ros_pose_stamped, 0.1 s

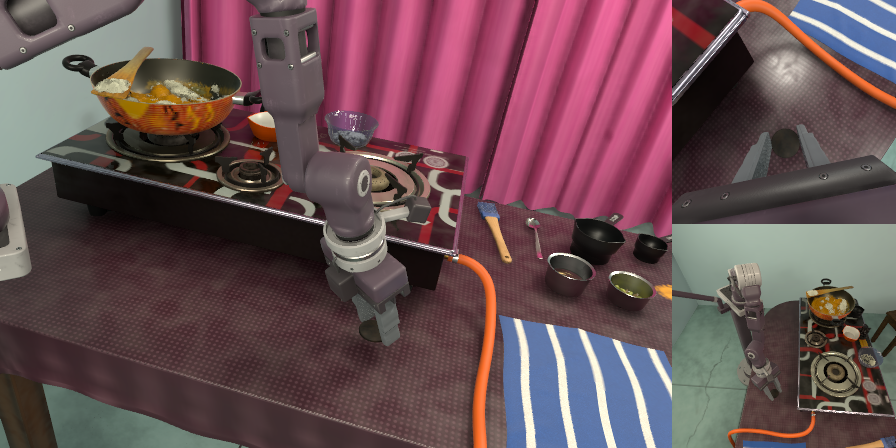R 570 -164 44, 37 3 -93, 8 -100 0, 39. Camera 193 -589 535, 48 71 -52, 86 -50 11
pose: {position: {x: 0.5703, y: -0.1635, z: 0.0440}, orientation: {x: -0.981, y: -0.041, z: -0.189, w: 0.009}}
gripper: {position: 0.0394}

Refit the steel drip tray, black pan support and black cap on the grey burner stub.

pose: {position: {x: 0.5613, y: -0.1346, z: 0.0851}, orientation: {x: -0.980, y: -0.071, z: -0.183, w: 0.014}}
gripper: {position: 0.0279}
